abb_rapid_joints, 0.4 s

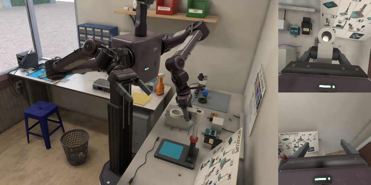R joints 102 128 -62 141 -57 3 -79, 399 -441 527, 90 -6 -42, 2 -98 19, 110. L joints 119 -9 -113 95 -70 8 27, 454 -79 284, 34 9 -94, 27 -96 0, 80. Torso joints 829. Base. Camera 835 -1000 904, -55 70 -46, 78 63 3
T_ROB_R: MoveAbsJ [102.0,128.5,-62.0,140.6,-57.4,2.7,-78.9], vmax, fine, tool0;
T_ROB_R: g_MoveTo 110.0;
T_ROB_L: MoveAbsJ [119.2,-8.8,-112.8,94.9,-70.1,8.2,27.5], vmax, fine, tool0;
T_ROB_L: g_MoveTo 79.9;
Set_torso [828.8];
Set_base [0.0,0.0,0.0];

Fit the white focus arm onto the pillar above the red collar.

T_ROB_R: MoveAbsJ [102.0,128.6,-62.1,140.6,-57.3,2.7,-79.0], vmax, fine, tool0;
T_ROB_L: MoveAbsJ [118.4,-9.1,-113.3,95.0,-69.8,7.3,27.9], vmax, fine, tool0;
T_ROB_L: g_MoveTo 69.8;
